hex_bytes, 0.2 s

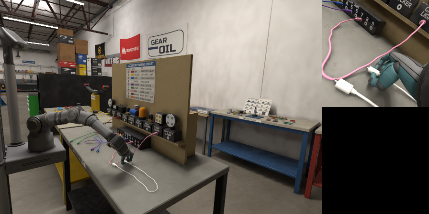R -190 494 954, -20 97 17, 64 0 77, 2, tips 15 28 90, 16 49 91, 6 36 54. Base. Camera 1383, 1 15 99, 100 -4 0

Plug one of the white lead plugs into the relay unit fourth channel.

7EA7F96EE7F170183BFFF80080080080080080080080D7F6800800800
